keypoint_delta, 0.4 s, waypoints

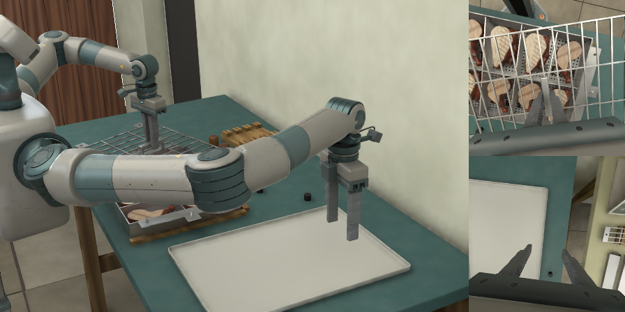R 202 730 1246, 0 100 0, 36 0 -93, 78. L -308 797 1930, -1 100 1, -69 -1 72, 17. Base. Camera 929, -2 40 91, 100 5 0

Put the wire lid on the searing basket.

R500500500 L532506399517500489483500507 B500500500
